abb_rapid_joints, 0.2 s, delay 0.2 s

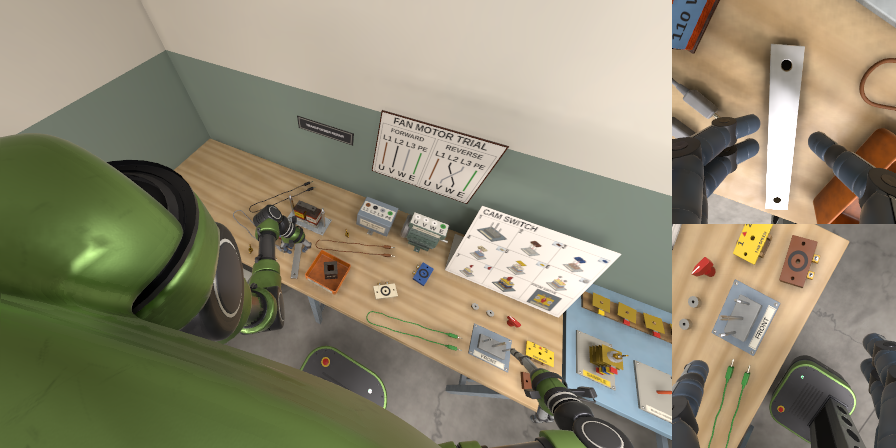R joints 52 -21 123 45 -86 91, 339 -401 196, 22 -14 -97, -80 -59 -10, 126, tips 0 -75 146, 12 74 147, -12 74 147. L joints 39 4 75 39 -91 73, 421 408 41, 0 0 -100, 43 -90 0, 41, tips 0 29 146, 12 -28 147, -12 -28 147. Torso joints 841. Camera 93 35 983, 46 26 -85, 50 -87 0
T_ROB_R: MoveAbsJ [51.6,-20.9,123.2,45.1,-86.4,91.1], vmax, fine, tool0;
T_ROB_R: g_MoveTo 126.1;
T_ROB_R: Set_thumb [0.0,-74.9,145.6];
T_ROB_R: Set_index [11.5,73.7,146.7];
T_ROB_R: Set_middle [-11.5,73.7,146.7];
T_ROB_L: MoveAbsJ [39.0,4.5,75.4,38.7,-90.6,73.2], vmax, fine, tool0;
T_ROB_L: g_MoveTo 40.7;
T_ROB_L: Set_thumb [0.0,29.5,145.6];
T_ROB_L: Set_index [11.5,-28.3,146.7];
T_ROB_L: Set_middle [-11.5,-28.4,146.7];
Set_torso [840.9];

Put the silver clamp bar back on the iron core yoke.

T_ROB_R: MoveAbsJ [51.6,-20.9,123.2,45.1,-86.4,91.2], vmax, fine, tool0;
T_ROB_R: Set_index [11.5,73.6,146.8];
T_ROB_R: Set_middle [-11.5,73.6,146.8];
T_ROB_L: MoveAbsJ [39.2,5.1,72.1,38.8,-88.2,72.3], vmax, fine, tool0;
T_ROB_L: g_MoveTo 40.4;
T_ROB_L: Set_thumb [0.0,29.3,145.6];
T_ROB_L: Set_index [11.5,-28.5,146.6];
T_ROB_L: Set_middle [-11.5,-28.2,146.6];
